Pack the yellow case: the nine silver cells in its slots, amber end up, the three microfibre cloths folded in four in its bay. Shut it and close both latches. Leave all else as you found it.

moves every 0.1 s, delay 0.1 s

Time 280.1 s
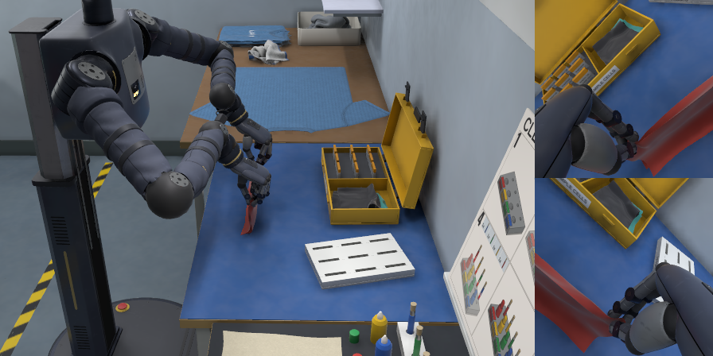C529 R493710607495600499599505509000t516535624i525546624m506545624r490543556l478542551e451656526 L496710659495600501402495519000t514463624i523453625m507452624r490457556l478458551e466655744

R515511500500500504500 L515511500501500504500
R515511500499500504500 L515511500501500503500
R515511500499500503500 L515511500500500503500
R515511500500500503500 L515511500500500503500
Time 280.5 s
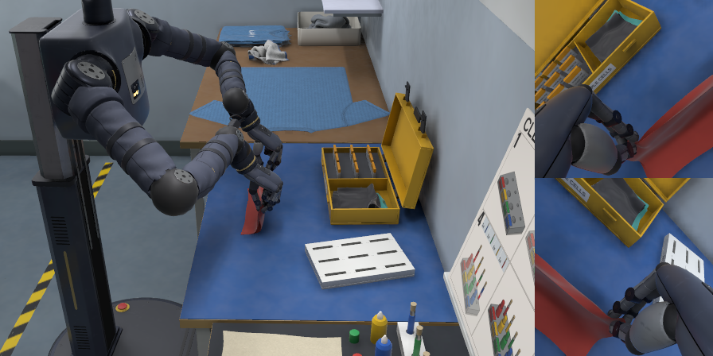C529 R500716607489599498599512509000t516535624i525546624m506545624r490543556l478542551e454656529 L503716658489599502402489518000t515463624i523453625m507452624r490457556l478458551e467656742

R515510500500500503500 L514511500501500503500
R514511500500500503500 L514511500501500503500
R514511500500500503500 L515511500500500503500
R515511499499500503500 L515511500500500504500
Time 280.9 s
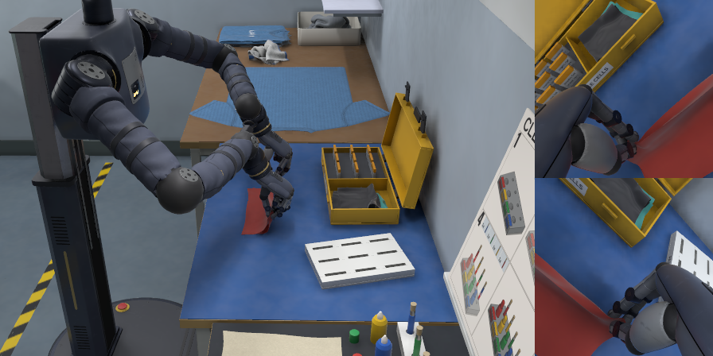C529 R506720607484599499598516509000t516535624i525546624m506545624r490543556l478542551e456657532 L508720658485599503403484518000t515463624i523453625m507452625r490457556l478458551e469657738

R516510500499500504500 L515510500500500504500
R516510500499500504500 L516510500500500504500
R516509500500500504500e509497510 L517509500501500504500
R516508500500500505500 L517508500501500505500
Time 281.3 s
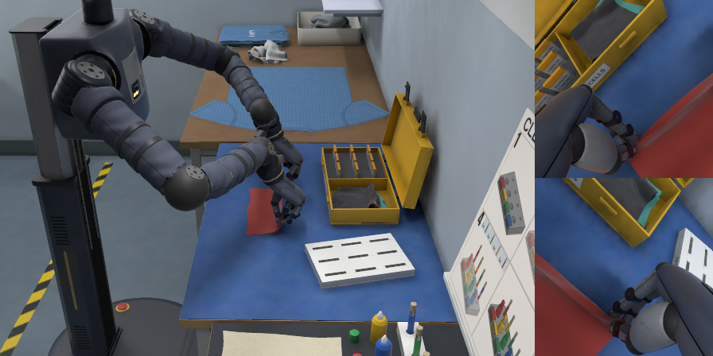C529 R512725606478598498597522509000t516535624i525546624m506545624r490543556l478542551e459657536 L515725658478598504404478518000t515463624i523453625m507452625r490457556l478458551e472657734

R516507500499500505500 L515507500501500505500
R514505500499500505500 L514505500501500504500e509496490
R511503500499500504500 L511503500501500503500
R507502500500500502500 L508502500500500503500
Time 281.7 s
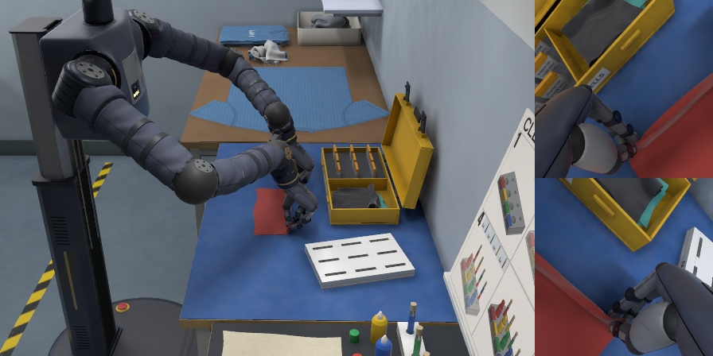C529 R519727606471596497595530509000t516535624i525546624m506545624r490543556l478542551e463656541 L521727658472596505406471518000t515463624i523453625m507452625r490457556l478458551e475656730

R503502500500500501500
hold
hold
hold
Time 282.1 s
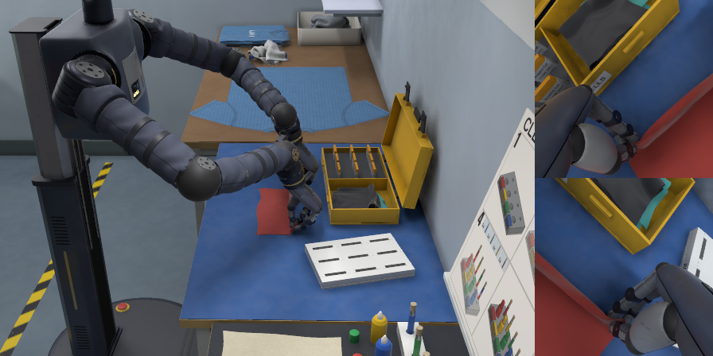C529 R520728606469595497595531509000t516535624i525546624m506545624r490543556l478542551e464657542 L522728658470595505407469518000t515463624i523453625m507452625r490457556l478458551e476656729

Rt502527489i495490495m499491494r500500501l500500501 Lt504473488i496512494m498511493r500500501
Rt500513496i498502500m500504499r500499502l501499503 Lt502488495i500499499m499498498r500500503l501502502
Rt499496500i500517502m501520502r500499505l501498507 Lt501506500i501485501m500484501r500502508l500501504
Rt498489501i500523502m501524502r500498505l500498504 L500500500t500513501i499478501m500480501r500501506l500502505
Rt498484501i500519500m500522501l500498506 Lt500517501i498482500m500480501l500501504
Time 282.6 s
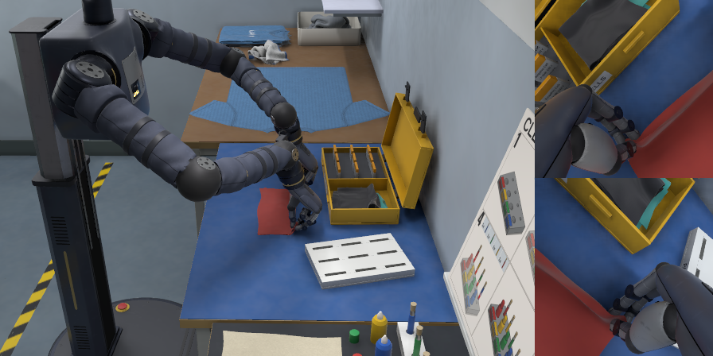C529 R520728606469595497595531509004t516537623i525555626m506556625r490542560l479540555e463657542 L522728658470595505407469518004t515463623i525445625m506443625r490459561l478460554e476656729

Rt499490501i499511499m500509500r500500502l500499503 Lt500510501i499489500m500491500r500500502l500500502
Ri499503499r500500502 Lt500503500m500498500r500500502l500500502
Ri499500500m500499500r500500502l501500501 Li500499500r500500502
Rt500501500m500499500r500500502 Lr500500502l501500502
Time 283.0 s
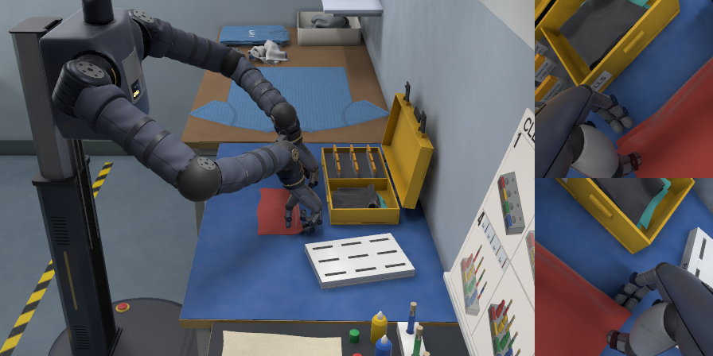C529 R520728606469595497595531509031t515524625i524570625m506570625r490541563l479539559e463657542 L522728658470595505407469518031t515476624i523430625m506430625r490459565l478461558e476656729

Rr500500502 Lr500501501
Lr500501501l501500501
hold
Rr500499501
R501495500t500493500i500507500m500507500 L501496500t500509500i500491500m500491500l500500501
R504488500 L503489500
R506480499 L505480499500501499500
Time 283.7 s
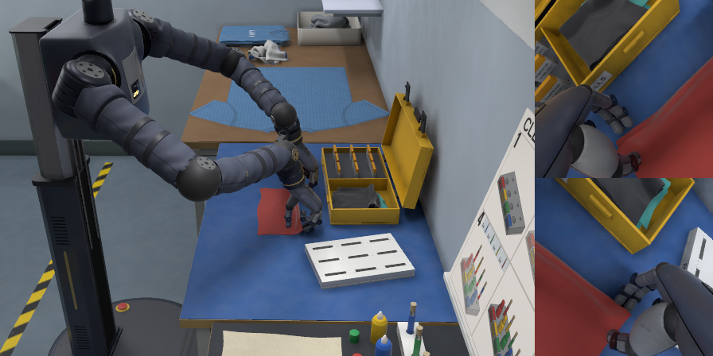C529 R520727606469595497595531509036t515522624i524573625m506573625r490540566l479539559e464656542 L522727658470595506407469518039t515480624i523426625m506426625r490460566l479461559e476656729

R505474497500500499500 L505475498499504498500
R502474493501500498500 L501475496498508497500
R497481490501500497500 L497480494498513496500
R493487488501500496500 L493486492497515495500
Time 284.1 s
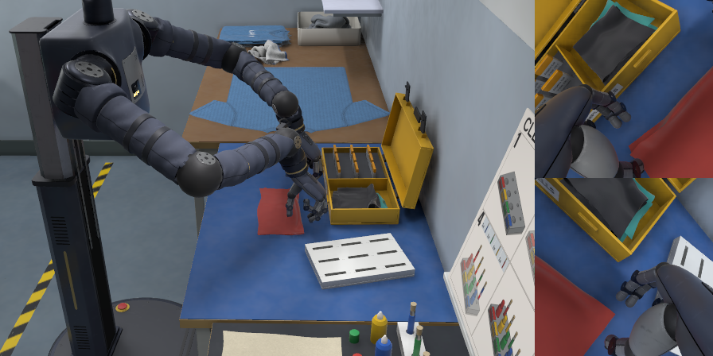C529 R521716603472596497596528509044t515518624i524576625m506577625r490540566l479539559e463652538 L523716656475597506408474529048t515485624i523422625m506422625r490460566l479461560e476652732

R490490487501500495500 L492489492497515494500
R489492486501500496500 L492491493497515494500
R490493486500500496500 L491493493496516494500
R491493487500500496500e489494483 L491494493496516494500
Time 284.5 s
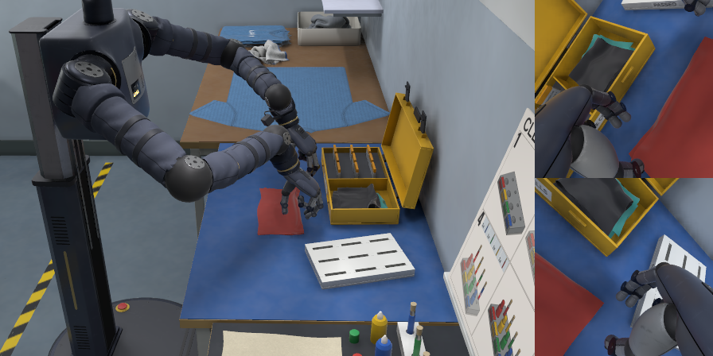C529 R518712598478598498597522509044t515518624i524576625m506577625r490540566l479539559e458650530 L521712653484598507414483548048t515485624i523422625m506422625r490460566l479461560e474651736

R491493487501500496500e489493483 L491494492497516495500
R490494487501499496500 L492495492497516495500e498494506
R490495486500500496500 L492495491497516495500
R491495486500500496500 L493496491497516496500
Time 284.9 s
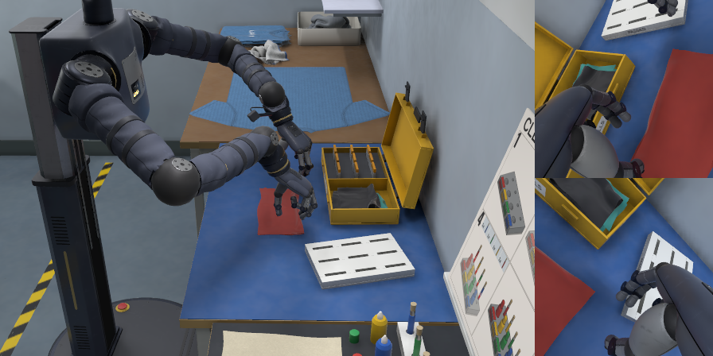C529 R514710593484599499598516510044t515518624i524576625m506577625r490540566l479539559e452648523 L517710650493600504427492568048t515485624i523422625m506422625r490460566l479461560e473649739

R492494486501500496500 L492498491497516497500
R491495486501500497500 L493499490497516497500
R491496486500500497500 L493499489497516497500
R491496486500500497500 L494500488498516498500
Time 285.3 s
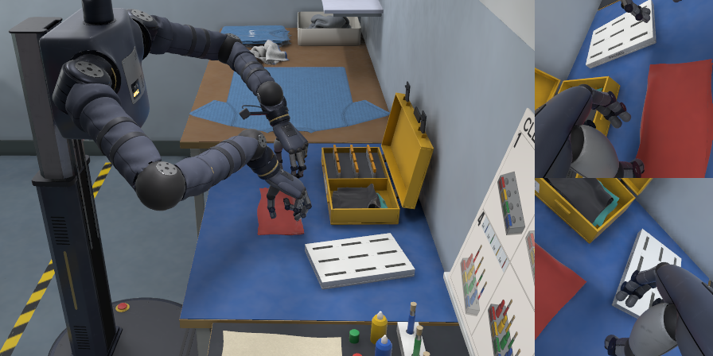C529 R510708587490599499599510510044t515518624i524576625m506577625r490540566l479539559e445647517 L514709645499600501446498584048t515485624i523422625m506422625r490460566l479461560e473648739

R492496485501500497500 L495501488498517498500
R492497485501500497500 L495502488498517499500
R492498485 L495503488499517500500
R492498485500500498500 L495504487499517500500
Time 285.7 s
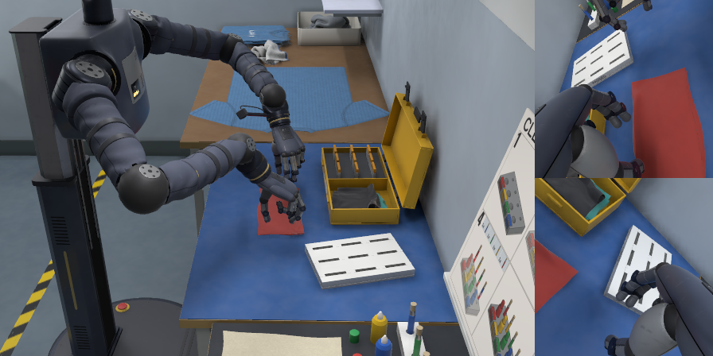C529 R506706581495600500599505510044t515518624i524576625m506577625r490540566l479539559e438645511 L512710640501600499468502595048t515485624i523422625m506422625r490460566l479461560e476648736

R493498485500500497500 L496504487499517500500
R493498486 L496504487499516500500
R493498488500500498500 L496503489499514499500e507501489
R494498491 L496503491499512500500
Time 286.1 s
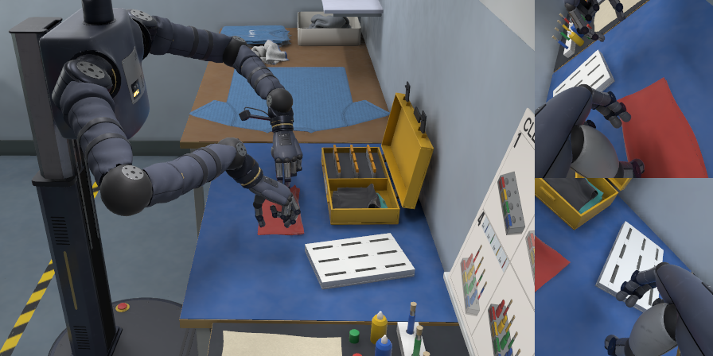C529 R503705574499600500600501510044t515518624i524576625m506577625r490540566l479539559e431643507 L509712634500600497495503600048t515485624i523422625m506422625r490460566l479461560e478649731

R496498492500500499500 L498502494499509500500
R498499495 L499501496500506500500
hold
hold
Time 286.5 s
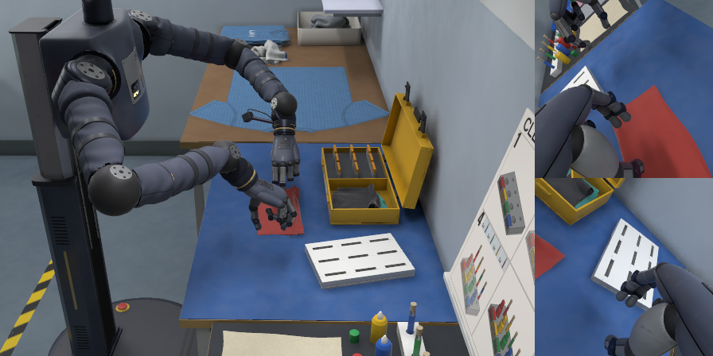C529 R501705572500600500600500510044t515518624i524576625m506577625r490540566l479539559e429642506 L509712632500600497504503600048t515485624i523422625m506422625r490460566l479461560e480649728

hold
L500504501
L500509501
L500513501501499500500
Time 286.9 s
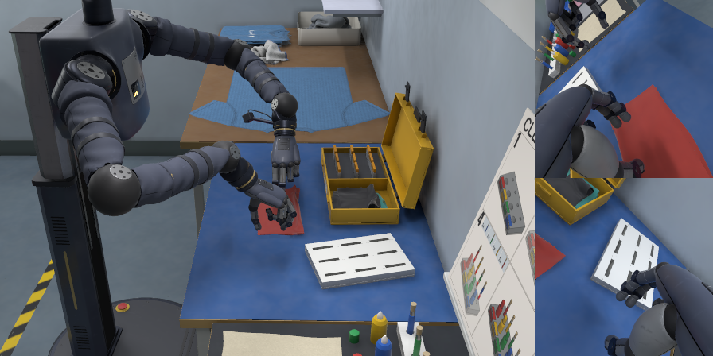C529 R501705572499600500600501510044t515518624i524576625m506577625r490540566l479539559e429642506 L509714633500600497504503600048t515485624i523422625m506422625r490460566l479461560e479650728

L500516501
L501519502501499500500
L501521502501499500500
L501521502502499500500
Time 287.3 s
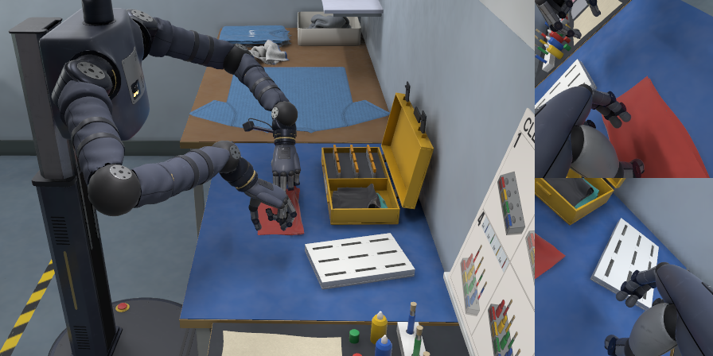C529 R501705572499600500600501510044t515518624i524576625m506577625r490540566l479539559e429642506 L509723633500600499503501600048t515485624i523422625m506422625r490460566l479461560e479654726

L501518502
L501513502
L500509501
L501505501
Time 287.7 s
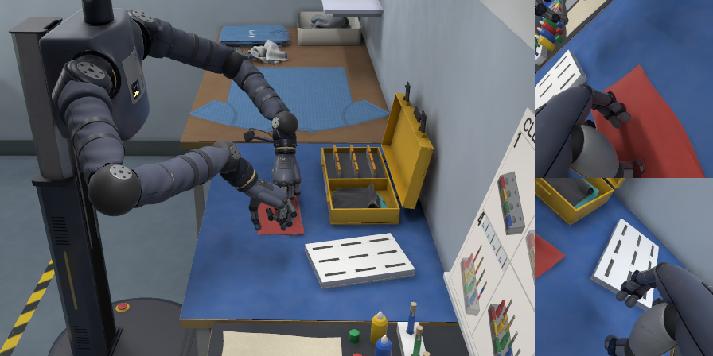C529 R502705572499600500600501510044t515518624i524576625m506577625r490540566l479539559e429642506 L510728634500600500502500600048t515485624i523422625m506422625r490460566l479461560e478657725

L500502500
hold
L500500500501500500500
hold
